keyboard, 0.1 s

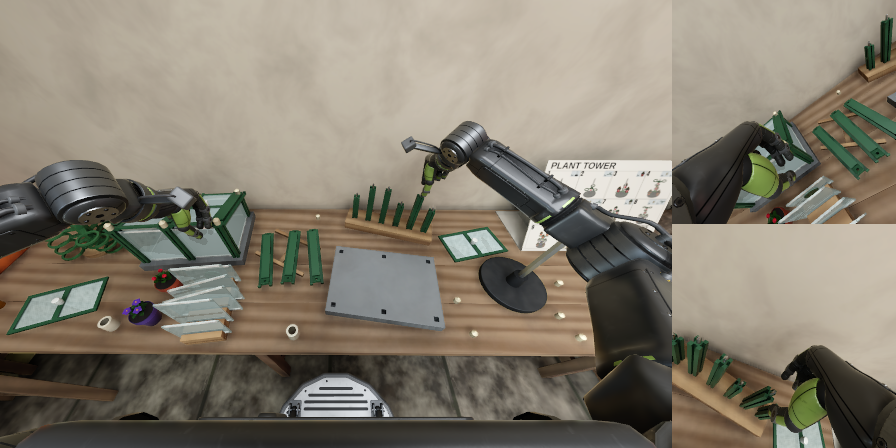R 262 427 519, -1 100 0, 23 1 97, 25, tips 15 19 124, 15 74 125, 6 43 74, -10 40 66, -22 39 60. L -301 383 320, 0 100 0, 0 0 -100, 12, tips 15 -33 124, 24 -61 125, 6 -60 125, -10 -40 66, -21 -39 59. Base. Head 0 49. Camera 647, 0 75 66, 100 0 0

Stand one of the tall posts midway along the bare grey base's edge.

R> f1 x1 L> x1
